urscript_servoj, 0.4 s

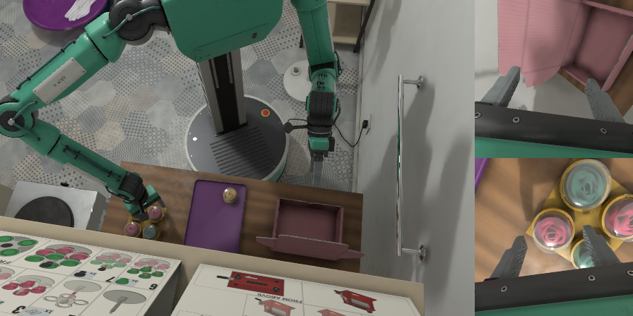R joints 57 74 -108 107 51 -38 -142, 409 -441 46, 18 5 -98, 26 -97 0, 74. L joints 16 10 -24 124 14 -86 97, 575 86 314, 67 -32 -67, -60 29 -74, 86. Torso joints 806. Base. Camera 870 -200 1380, -37 8 -92, 35 93 -6
servoj([0.9941, 1.2965, -1.8838, 1.8690, 0.8941, -0.6653, -2.4809]) # right
rq_move(83) # right
servoj([0.2854, 0.1740, -0.4115, 2.1727, 0.2360, -1.5029, 1.6991]) # left
rq_move(56) # left
set_torso([0.806])
set_base([0.000, 0.000, 0.0000])

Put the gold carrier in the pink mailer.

servoj([0.9575, 1.2392, -1.8867, 1.7945, 0.8797, -0.6244, -2.4651]) # right
rq_move(128) # right
servoj([0.3331, 0.1707, -0.3880, 2.1083, 0.2771, -1.5196, 1.6815]) # left
set_base([0.000, 0.000, 0.0003])
